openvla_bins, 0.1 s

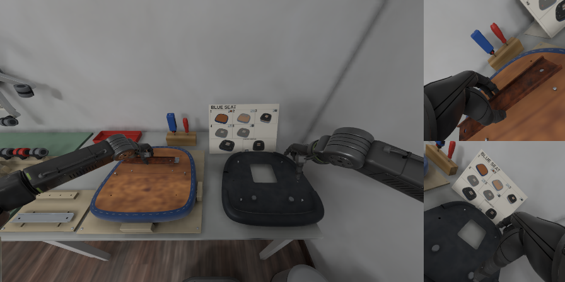R 277 81 493, 0 75 67, 0 -67 75, 61, tips 13 -10 103, 13 89 104, 5 37 62, -9 33 56, -18 33 50. L -294 84 658, 0 73 68, 1 68 -73, 30, tips 12 -18 104, 21 -61 105, 5 -61 105, -9 -35 47, -18 -35 43. Base. Head 0 42. Camera 1442, 0 -74 -67

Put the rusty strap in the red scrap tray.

128 128 128 128 128 128 192 128 128 128 128 128 128 128 128 128 128 128 128 128 128 128 128 120 139 131 129 129 49 128 128 128 128 128 128 128 128 128 128 128 128 128 128 128 128 128 128 128 128
